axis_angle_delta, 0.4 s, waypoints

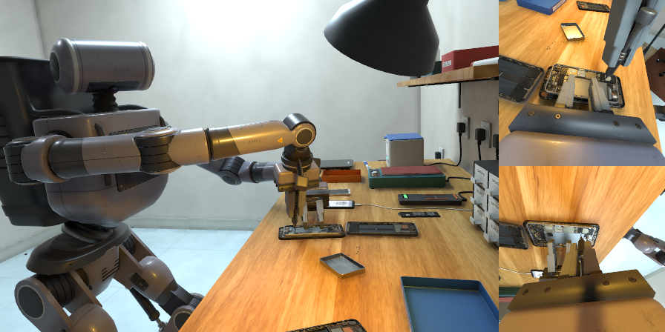R 571 -24 72, -15 30 -94, -89 -45 0, 13. L 607 20 26, 15 -86 -49, -99 -17 -1, 28. Camera 729 -835 339, -30 94 -18, 95 29 -9

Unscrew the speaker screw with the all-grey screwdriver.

right position: -0.2 -0.1 0.7; rotation: 0.01 -0.02 -1.00 20.9; gripper: 0.3
left position: 0.0 0.1 -0.7; rotation: 0.90 0.44 0.03 0.9
